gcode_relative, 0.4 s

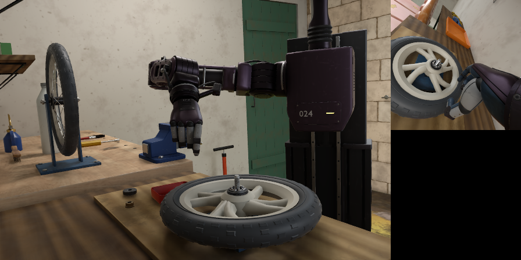R 476 -193 147, 1 1 -100, 85 53 1, 27, tips 13 12 91, 13 67 92, 5 36 62, -8 34 55, -18 33 49. Base. Camera 1036 119 278, -87 -48 -12, -48 88 -6

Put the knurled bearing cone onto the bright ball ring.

G91 G1 X-24.2 Y-90.4 Z-1.2 A-0.1 B0.0 C6.3 S27.7
M100 (little) 0.7 -1.1 1.6
